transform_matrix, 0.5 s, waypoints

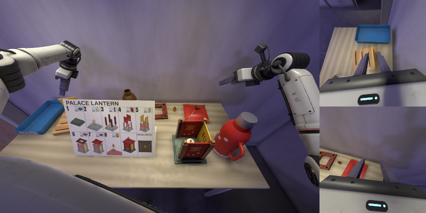R 743 -169 264, 64 31 -71, 43 -90 0, 60. L 449 716 207, -29 49 -82, 87 50 -1, 34. Base. Camera 147 26 586, 67 22 -71, 31 -95 0
right matrix: 0.637 0.433 0.638 0.743 0.305 -0.901 0.307 -0.169 0.708 -0.001 -0.706 0.264; gripper: 0.060
left matrix: -0.401 0.868 -0.294 0.449 0.713 0.497 0.495 0.716 0.575 -0.011 -0.818 0.207; gripper: 0.034
base: 0.000 0.000 0.000

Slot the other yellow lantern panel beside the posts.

right matrix: 0.637 0.433 0.638 0.743 0.305 -0.901 0.308 -0.169 0.708 -0.002 -0.706 0.264
left matrix: -0.410 0.864 -0.294 0.448 0.704 0.504 0.501 0.732 0.580 -0.001 -0.814 0.138
